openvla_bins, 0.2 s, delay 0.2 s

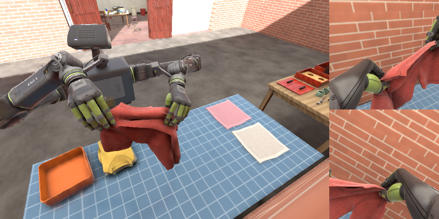R -150 34 406, 44 86 25, 40 6 -91, 0, tips 15 39 125, 22 50 126, 5 47 126, -13 47 122, -27 49 109. L 9 41 523, -36 93 7, -39 -22 89, 1, tips 16 -36 125, 21 -52 126, 3 -51 126, -12 -48 122, -28 -49 109. Base. Camera 1607, 0 -74 -68

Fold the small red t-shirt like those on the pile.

140 121 134 125 127 129 0 128 128 128 128 128 128 128 128 128 128 128 128 128 128 128 127 132 139 130 116 147 0 128 128 128 128 128 128 128 128 128 128 128 128 128 128 128 128 128 128
